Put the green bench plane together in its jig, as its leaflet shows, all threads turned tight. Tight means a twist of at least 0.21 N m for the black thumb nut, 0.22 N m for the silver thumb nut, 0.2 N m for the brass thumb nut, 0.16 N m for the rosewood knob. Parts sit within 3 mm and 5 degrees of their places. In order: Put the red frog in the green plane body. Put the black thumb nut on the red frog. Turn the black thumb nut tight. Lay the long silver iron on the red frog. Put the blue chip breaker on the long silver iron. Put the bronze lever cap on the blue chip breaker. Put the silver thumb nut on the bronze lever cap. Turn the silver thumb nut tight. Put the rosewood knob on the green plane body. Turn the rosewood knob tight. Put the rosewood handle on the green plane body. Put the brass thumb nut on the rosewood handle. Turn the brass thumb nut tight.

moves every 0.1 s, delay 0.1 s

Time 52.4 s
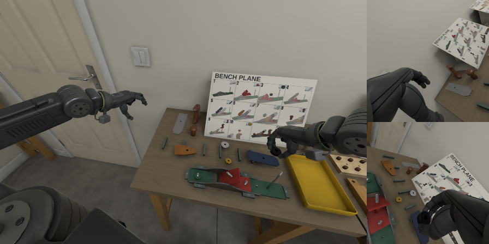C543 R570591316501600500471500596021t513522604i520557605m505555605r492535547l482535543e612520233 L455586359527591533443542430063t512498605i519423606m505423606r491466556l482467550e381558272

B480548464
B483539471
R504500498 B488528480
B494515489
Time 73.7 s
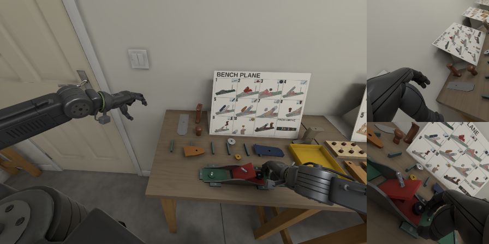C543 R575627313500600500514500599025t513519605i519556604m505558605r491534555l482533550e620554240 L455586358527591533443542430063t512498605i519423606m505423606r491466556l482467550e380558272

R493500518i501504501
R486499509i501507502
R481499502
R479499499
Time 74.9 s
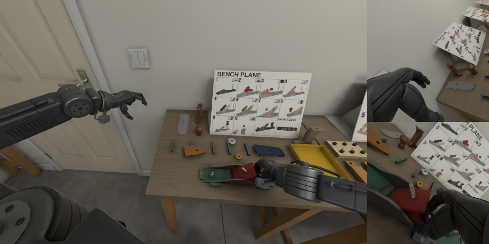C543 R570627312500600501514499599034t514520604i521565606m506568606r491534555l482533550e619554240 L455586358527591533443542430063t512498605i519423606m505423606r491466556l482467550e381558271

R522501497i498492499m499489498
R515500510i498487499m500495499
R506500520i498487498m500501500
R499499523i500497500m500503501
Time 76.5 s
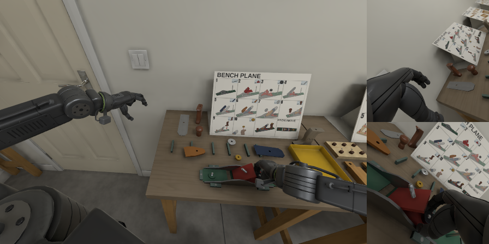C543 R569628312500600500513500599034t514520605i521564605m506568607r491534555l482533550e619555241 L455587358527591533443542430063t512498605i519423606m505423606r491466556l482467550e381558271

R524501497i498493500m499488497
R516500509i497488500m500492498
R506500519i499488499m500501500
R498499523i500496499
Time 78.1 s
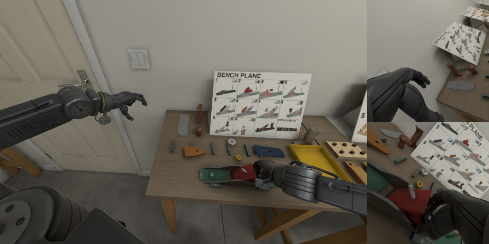C543 R570628312500600500514500599034t514521604i522568606m506567606r491534555l482533550e620555240 L455587358527591533443542430063t512498605i519423606m505423606r491466556l482467550e381558271

R521500497t500513497i498500500m500488497r500500497l501500498e504494490
R515500512t501515496i498493499m500491497
R506500522t501509497i499493499m500494498l501501498
R499499524t499487503i500492500m500504502r500500502l500500502
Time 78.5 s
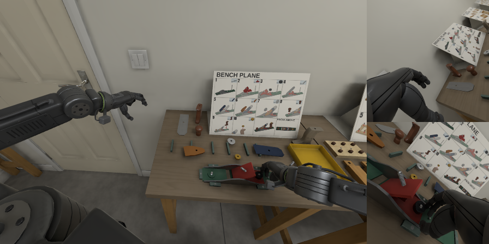C543 R575627313500600500514500599015t514533601i519567605m505555603r492534553l482533548e619553240 L455586358527591533443542430063t512498605i519423606m505423606r491466556l482467550e380558272

R493499517r500500502l500500502
R487499508
R482500501t500493501r500500501l500500501
R478500499t503495501
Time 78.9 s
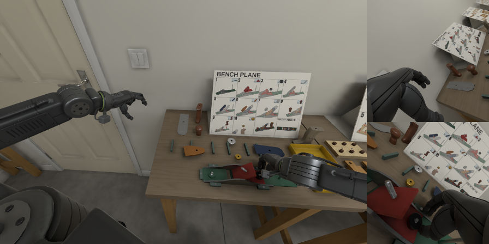C543 R573627319500600500514500599027t508520604i520560606m505560605r492534555l482533550e617553245 L455586358527591533443542430063t512498605i519423606m505423606r491466556l482467550e380558272

R482499495501492500500t508496501
R492499488500478500500t513498501e506492488
R501499486500466500500t513505501e509484480
R505500489499458500500t508506499e507481483
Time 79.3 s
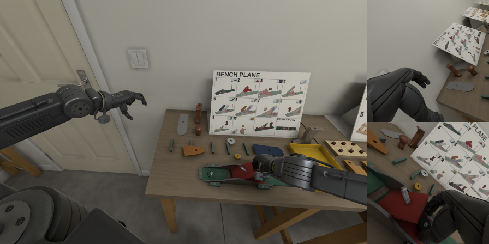C543 R570627316501600500495500600035t514515605i519566606m505560605r492534555l482533550e618551243 L455586358527591533443542430063t512498605i519423606m505423606r491466556l482467550e381558272

R504500493500464501500t501504500i501493499e503487491
R501500496501477501500t498502500i501489499
R499500496501489501500t496501500i501485498
Ri501483498
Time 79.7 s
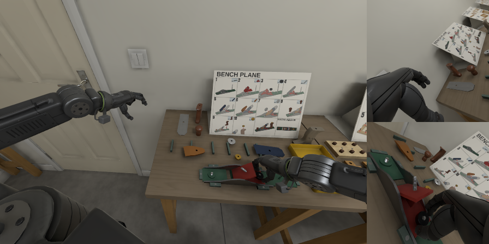C543 R570627315500600500465500594034t515518605i518571606m505560605r492534555l482533550e618548240 L455586358527591533443542430063t512498605i519423606m505423606r491466556l482467550e380558271

Ri502481497
R498500495499499500500i502479497
Ri502478496
Ri502476495
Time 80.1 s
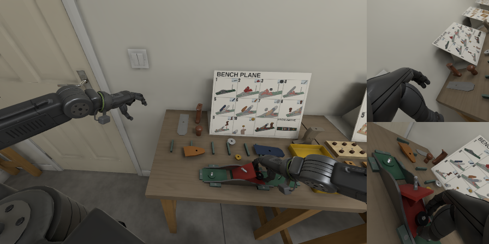C543 R571627316500600501464499593034t513518605i517570606m505560605r492534555l482533550e619548240 L455587358527591533443542430063t512498605i519423606m505423606r491466556l482467550e380558271

Ri502474494
Ri501473494
R497500493i500472493
Ri500470492
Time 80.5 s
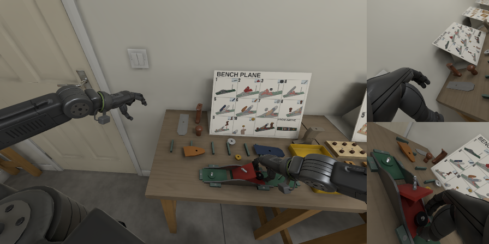C543 R571627316501600501464500593034t513518605i519569606m505560605r492534555l482533550e619548240 L455587358527591533443542430063t512498605i519423606m505423606r491466556l482467550e380558270

Ri499469491
Ri499468491
Rt500502500i498467490
Ri498466489
Ri498465488
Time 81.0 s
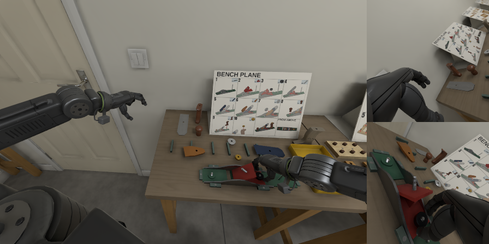C543 R570627316501600501464500593034t512517605i517568606m505560605r492534555l482533550e619548239 L455587358527591533443542430063t512498605i519423606m505423606r491466556l482467550e380558270

R498500491t501505499i503491498m500498499
R498500490499498501500t502511498i505495499m500495499r500500498l500500498
R497500489t503517496i506493499m500493498l501500498
R496500492t502515496m500494498r500500497l501500498
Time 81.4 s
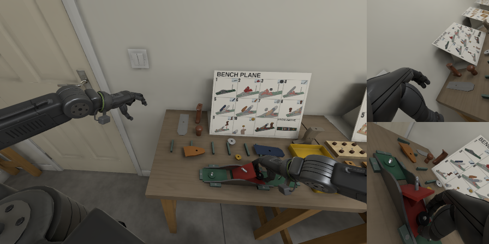C543 R570628315500600500463500593029t512524604i517575605m505556604r492534554l482533549e619548240 L455586358526591533443542430063t512498605i519423606m505423606r491466556l482467550e380558271

Rt502510498i503487500l501500498
Rt502508498m500496499r500500498
Rt502507498i503487500r500500498l500500498
Rt502506498m500497499r500500498l500500498
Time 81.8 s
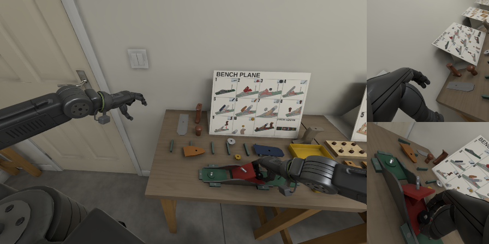C543 R570628314500600500463500593029t511524603i516576605m504557604r492534551l482533546e619548239 L455586358527591533443542430063t512498605i519423606m505423606r491466556l482467550e380558271

Rt503508498i503486500m500496499r500500498
R495500495499500500500t503517494i502481499m500492497r500501498l500501498
R495500496t504523491i502479498m500489495
R495500496499501500500i502478498r500501498
Rl500501499
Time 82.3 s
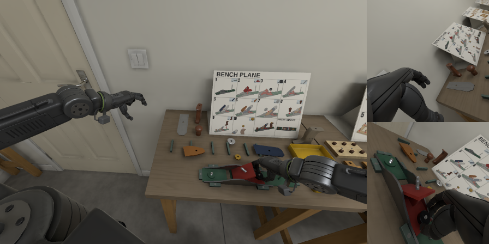C543 R570628315500600500465500594028t510525603i517575605m504556604r492535549l482534544e619549240 L455586358526591533443542430063t512498605i519423606m505423606r491466556l482467550e380558271

Rr500501499
R495500496499501500500t506522491
R495500495499508500500
R495500495499515500500
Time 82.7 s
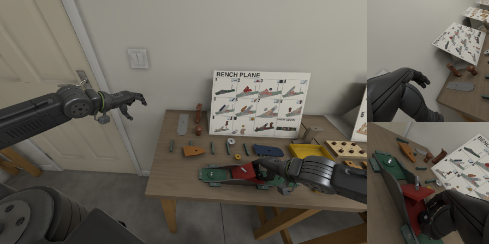C543 R570628315500600500468500595027t510525603i517575605m504556604r492535548l482535543e619550239 L455586358526591533443542430063t512498605i519423606m505423606r491466556l482467550e380558271

R495501496499520500500
R496500496499523500500
R497500496499524500500t510522491r499501499
R497500497499524500500e497508508
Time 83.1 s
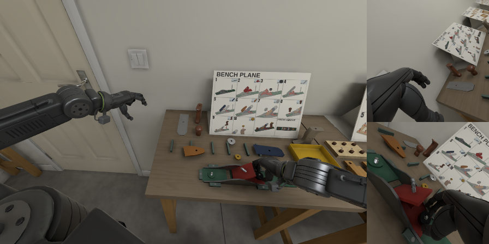C543 R570628314500600500496500600025t506527602i520573605m505557604r491536547l482535543e619554240 L455586358526591533443542430063t512498605i519423606m505423606r491466556l482467550e380558271

R497500497500524500500
R496499497500524500500t513521492i497482498m500487496
R496499497500524500500
R496499498500523500500t513523491i500489498m500482494
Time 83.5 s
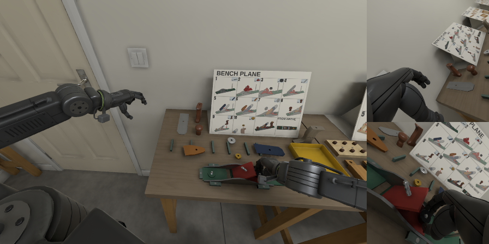C543 R570627314500600500520500598018t508529602i518562605m505557605r491536547l482535543e618556243 L455585358526591533443542430063t512498605i519423606m505423606r491466556l482467550e380558272

R496499499499519500500e492501516
R496499499499514500500e494499512
R496499499500511500500
R497500499500509500500
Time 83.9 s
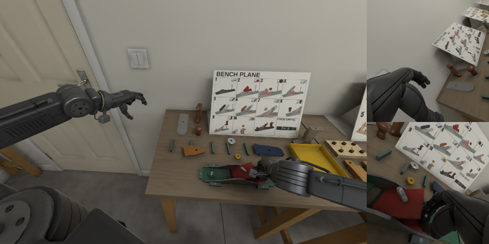C543 R570627314500600499537501593017t509529603i521561605m505557605r491536547l482535543e616557247 L455586358527591533443542430063t512498605i519423606m505423606r491466556l482467550e380558272

R496500499500509500500t512523489m499482492
R496500499500508500500
hold
R499499499500500500500
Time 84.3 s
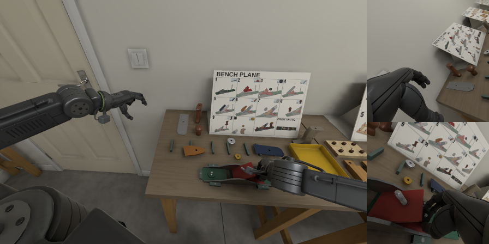C543 R570627314500600499545501589016t509529603i521561605m503556605r491536547l482535543e615558248 L455586358526591533443542430063t512498605i519423606m505423606r491466556l482467550e380558272

Rt513523490i497489497
hold
hold
R498499500i497488497m501486493
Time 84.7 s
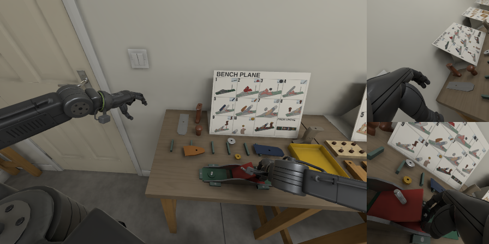C543 R570628314500600499544501590015t511529603i520562605m503553605r491536547l482535543e615558248 L455586358526591533443542430063t512498605i519423606m505423606r491466556l482467550e380558272

R499499499500500500500
hold
Ri499486497m501491496
hold
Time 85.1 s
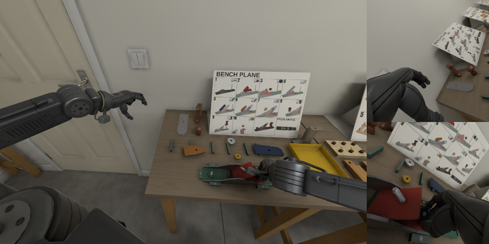C543 R571627314500600499543501590013t513530603i520562605m504550603r491536547l482535543e616558247 L455586358526591533443542430063t512498605i519423606m505423606r491466556l482467550e380558272

hold
Rt505512495i499492498m500496498
Rt500501500i499499500m500499500
Rt500499500i500501500m500501500
Rt500499500i500501500m500502500
Rt501498500i500502500m500502500
Rt501498500i500503500m500503500
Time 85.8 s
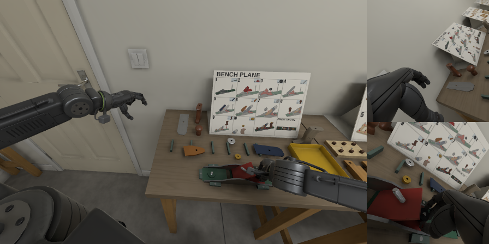C543 R571627314500600499544501590017t512527603i520564605m503551604r491536547l482535543e616558247 L455586358527591533443542430063t512498605i519423606m505423606r491466556l482467550e380558272

Rt501491501i500505500m501509501r500500501l500499502
Rt500491501i500503500m501511501r500500503l500499503
Ri500501500m501510501r500499503l500499502
Ri500498500m502505500r500498506l501499504
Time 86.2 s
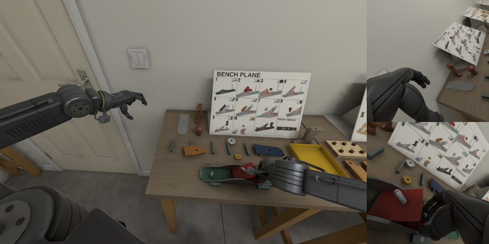C543 R570627314500600499543501590032t513519604i520568605m504561605r491536549l481534545e616558248 L455586358527591533443542430063t512498605i519423606m505423606r491466556l482467550e381558272

Rt500497500i500497500m501500500
Ri500496500m501498500r500500503l501500503
Rt500496500i500496500r500500502
Rl500500501
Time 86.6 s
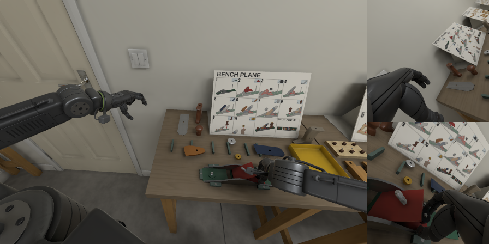C543 R570627314500600499543501590033t512517604i520564605m506563605r491534554l482533549e616558248 L455586358527591533443542430063t512498605i519423606m505423606r491466556l482467550e381558272

Rt500498501
Ri500498500
R500500499500499500500t500500501i501500500m500499500
R499500499500492500500t501504500i500497500m500498500
R498500499501481500500t501511498i499494499m500495499r500500498l501500498
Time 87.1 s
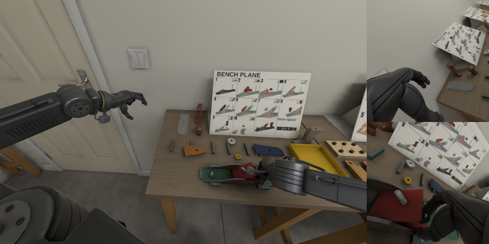C543 R570627314500600499541501591033t512517605i520563605m506562605r491534555l482533550e616557247 L455586358527591533443542430063t512498605i519423606m505423606r491466556l482467550e381558272

R498501499501467501500t500501500i500498500m500500501r501500500l501500500
R499500498500455501500t500497500r500500501l500500501e510487479
R499500497500447501500i500499500
R500499497500446501500
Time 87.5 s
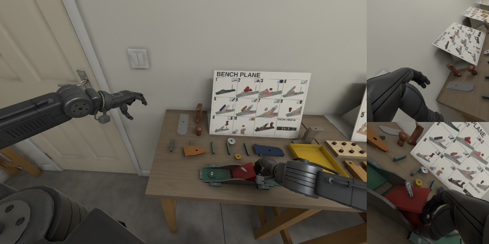C543 R569628314501600498498502600031t513519604i520562605m505563606r491534555l482533550e619555241 L455586358527591533443542430063t512498605i519423606m505423606r491466556l482467550e380558272

R500498498501460501500
R501498499502478501500i500498500m500498499
Rm500497499
Ri500501500m500497499
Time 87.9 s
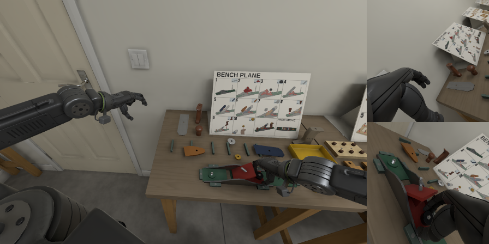C543 R570628314500600499463501593032t513517604i520561605m505564606r491534556l482533550e619550240 L455587358527591533443542430063t512498605i519423606m505423606r491466556l482467550e381558272

R500499499500499500500i500501500m500497499
Rm500496499
hold
Rm500496499
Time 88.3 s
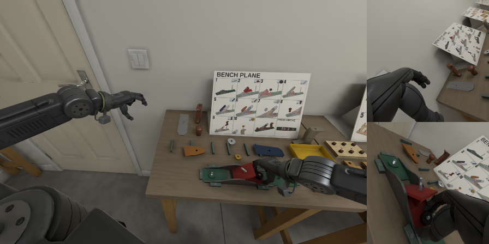C543 R570628314500600499463501593032t513517604i520562605m505563605r491534556l482533550e619549240 L455587358527591533443542430063t512498605i519423606m505423606r491466556l482467550e381558272

R501499498500501500500t500505500i500495500m500499500
R501499499
R501499499500502500500i500495500m500500499
Rt500504500i500500499m500499500
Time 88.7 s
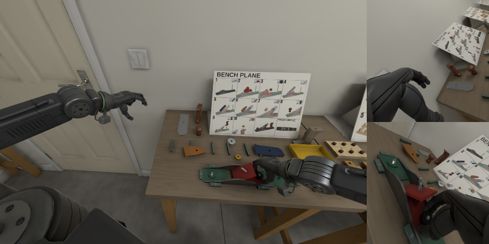C543 R570628314500600499464501593026t513522604i520559606m505563605r491534556l482533550e619550240 L455587358527591533443542430063t512498605i519423606m505423606r491466556l482467550e381558272

R501499499501502500500t500504500
R501499499501502500500m500499500
R501500499500505500500t500503500i500501500m500500499
R500500499500512500500t499500500m500499500e500506501
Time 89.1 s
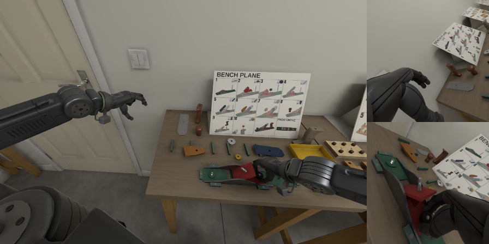C543 R570628314500600499466501594024t513525605i520560605m505563605r491534556l482533550e620550240 L455587358527591533443542430063t512498605i519423606m505423606r491466556l482467550e381558272

R500500499500518500500t500508498i499496500m500495499r500500499l501500499
R500500499500522500500t501516495i499492499m500491498r500500497l501500498
R501499499501524500500t502518494i498490498m500490497
R501499499501524500500t503519492i498490497m499489496l501500498
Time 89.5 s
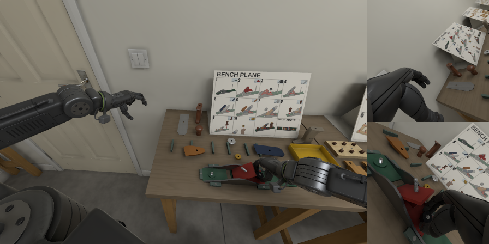C543 R570628314500600499488501599020t512527604i520559605m506561605r491534553l482533549e620553240 L455586358527591533443542430063t512498605i519423606m505423606r491466556l482467550e381558272

R501499499501524500500t504521491i498489497m499488496r500500498l501500498
R502499499500524500500t505523490i498488497m499486495r500500498e496507510
R502499499500525500500t507526488i498487496m499485494r500500498l500500498
R502499499500525500500t508527487m499484494r500500498l500500498
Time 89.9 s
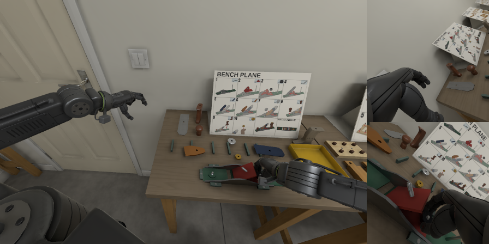C543 R570628314500600499516501599019t510528603i521558605m505561605r492534551l483533546e619557243 L455586358527591533443542430063t512498605i519423606m505423606r491466556l482467550e381558272

R501499499500524499500m500485495r500500498e492504516
R501499499500524499500t510527487i497487496r500500498l500500498
R501499499500521499500
R502499498500514500500
